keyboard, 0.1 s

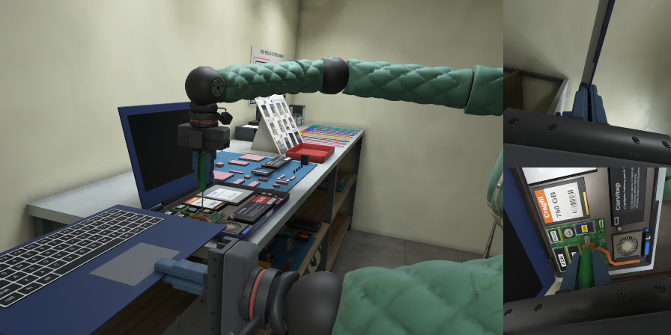R -101 236 863, 0 100 1, 95 0 -32, 17. L -99 254 456, -93 0 37, 0 -100 0, 3. Base. Camera 343, 1 23 97, 100 -6 0

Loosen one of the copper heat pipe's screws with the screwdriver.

R> f1 q12 x17 L> x3
